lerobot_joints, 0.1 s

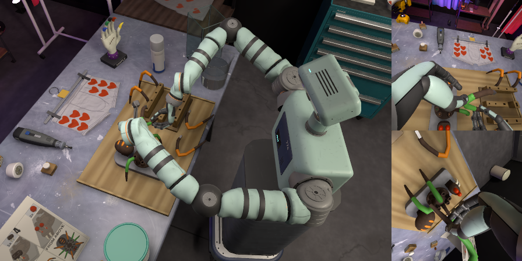R joints 96 65 -95 107 100 -39 -80, 539 -132 1190, 87 10 -49, -42 67 -61, 6, tips 13 28 104, 20 46 105, 5 47 105. L joints 90 25 -56 52 117 -78 90, 593 -70 1281, -32 -73 -61, -89 1 45, 5, tips 13 -26 103, 14 -50 104, 5 -37 62. Torso joints 402. Base. Camera 401 546 2173, -2 -55 -83, -100 -3 5
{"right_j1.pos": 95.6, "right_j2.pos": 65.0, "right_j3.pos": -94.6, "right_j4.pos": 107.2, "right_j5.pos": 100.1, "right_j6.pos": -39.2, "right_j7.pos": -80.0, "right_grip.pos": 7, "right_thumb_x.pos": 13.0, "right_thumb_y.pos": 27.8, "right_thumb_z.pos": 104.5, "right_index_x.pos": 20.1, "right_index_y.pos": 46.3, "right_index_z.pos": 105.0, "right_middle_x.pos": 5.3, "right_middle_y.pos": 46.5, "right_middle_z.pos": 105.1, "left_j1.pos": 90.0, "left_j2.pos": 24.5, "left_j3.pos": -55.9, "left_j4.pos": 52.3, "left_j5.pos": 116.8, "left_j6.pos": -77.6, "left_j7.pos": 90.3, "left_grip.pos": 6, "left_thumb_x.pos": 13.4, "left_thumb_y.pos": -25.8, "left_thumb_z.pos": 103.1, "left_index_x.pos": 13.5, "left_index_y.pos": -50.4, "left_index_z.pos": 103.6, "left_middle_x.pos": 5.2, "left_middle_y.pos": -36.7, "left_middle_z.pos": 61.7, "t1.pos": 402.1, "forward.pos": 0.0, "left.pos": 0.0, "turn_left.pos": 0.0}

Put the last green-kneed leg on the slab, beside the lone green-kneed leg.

{"right_j1.pos": 95.6, "right_j2.pos": 65.0, "right_j3.pos": -94.6, "right_j4.pos": 107.2, "right_j5.pos": 100.1, "right_j6.pos": -39.2, "right_j7.pos": -79.9, "right_grip.pos": 0, "right_thumb_x.pos": 13.8, "right_thumb_y.pos": 38.6, "right_thumb_z.pos": 101.3, "right_index_x.pos": 19.3, "right_index_y.pos": 42.9, "right_index_z.pos": 103.8, "right_middle_x.pos": 4.8, "right_middle_y.pos": 40.7, "right_middle_z.pos": 102.3, "left_j1.pos": 89.9, "left_j2.pos": 24.6, "left_j3.pos": -55.9, "left_j4.pos": 52.4, "left_j5.pos": 116.8, "left_j6.pos": -77.5, "left_j7.pos": 90.1, "left_grip.pos": 12, "left_thumb_x.pos": 12.4, "left_thumb_y.pos": -21.8, "left_thumb_z.pos": 105.1, "left_index_x.pos": 12.5, "left_index_y.pos": -56.4, "left_index_z.pos": 105.6, "left_middle_x.pos": 5.7, "left_middle_y.pos": -36.7, "left_middle_z.pos": 62.3, "t1.pos": 402.1, "forward.pos": 0.0, "left.pos": -0.1, "turn_left.pos": 0.0}
